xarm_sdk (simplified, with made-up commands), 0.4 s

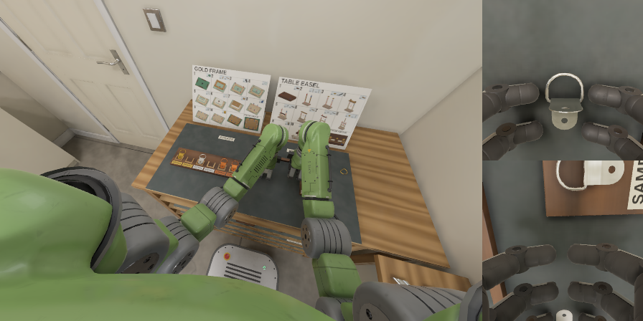R 513 -121 873, 0 0 -100, -100 0 0, 8, tips 18 -12 131, 18 12 131, -18 12 130, -18 -12 130. L 511 1 832, 0 1 -100, 100 -3 0, 39, tips 18 28 131, 18 -27 131, -18 -25 130, -18 25 130. Base. Camera 102 17 1509, 54 14 -83, 25 -97 0
right.set_servo_cartesian([512.8, -121.1, 873.2, 179.9, 0.1, -90.0])
right.set_gripper_position(55)
right.move_thumb(18.4, -12.2, 130.9)
right.move_index(18.4, 12.0, 130.7)
right.move_middle(-18.4, 11.8, 130.4)
right.move_ring(-18.4, -11.7, 130.5)
left.set_servo_cartesian([511.4, 1.3, 832.2, 180.0, -0.4, 88.4])
left.set_gripper_position(262)
left.move_thumb(18.4, 27.9, 131.2)
left.move_index(18.4, -27.1, 130.6)
left.move_middle(-18.4, -24.8, 130.1)
left.move_ring(-18.4, 24.8, 130.1)
base.move(0.0, 0.0, 0.0)

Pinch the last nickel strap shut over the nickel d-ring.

right.set_servo_cartesian([512.8, -121.1, 873.2, 179.9, 0.0, -90.0])
right.set_gripper_position(56)
right.move_thumb(18.4, -12.2, 131.0)
right.move_index(18.4, 12.2, 130.9)
right.move_middle(-18.4, 12.0, 130.6)
right.move_ring(-18.4, -12.0, 130.6)
left.set_servo_cartesian([511.1, 1.7, 834.4, 180.0, -0.4, 88.4])
left.set_gripper_position(253)
left.move_thumb(18.4, 26.8, 130.4)
left.move_index(18.4, -26.8, 130.2)
left.move_middle(-18.4, -26.3, 130.1)
left.move_ring(-18.4, 26.2, 130.1)
